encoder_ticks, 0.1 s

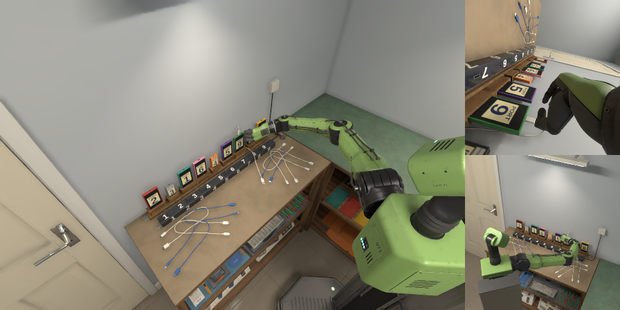R joints -16 78 56 42 4, 487 -677 194, 80 -46 -38, 53 85 9, 5, tips 18 33 106, 18 61 107, 7 44 74, -10 40 66. Torso joints 751. Base. Camera 463 300 1041, 7 -70 -72, -100 -7 -3
1862,2939,2690,2525,2096,5,18,33,106,18,61,107,7,44,74,-10,40,66,751,0,0,2048

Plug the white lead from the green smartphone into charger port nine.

1805,2990,2692,2574,2273,3,18,35,105,18,58,106,7,44,73,-10,40,65,751,0,0,2048
